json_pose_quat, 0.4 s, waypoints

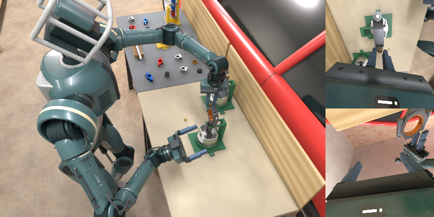R 487 -70 236, 88 30 37, -33 94 2, 110. L 535 118 256, -1 -2 -100, -100 -4 1, 17. Base. Camera 392 -715 1170, -5 65 -76, 100 9 0
{"right": {"position": [0.487, -0.070, 0.236], "rotation": [0.815, -0.087, 0.554, 0.145], "gripper": 0.110}, "left": {"position": [0.535, 0.118, 0.256], "rotation": [0.008, 0.720, -0.694, 0.003], "gripper": 0.017}, "base": [0.000, 0.000, 0.000]}

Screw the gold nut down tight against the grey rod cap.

{"right": {"position": [0.487, -0.071, 0.236], "rotation": [0.816, -0.087, 0.553, 0.145]}, "left": {"position": [0.532, 0.117, 0.256], "rotation": [0.008, 0.953, -0.304, 0.001]}}
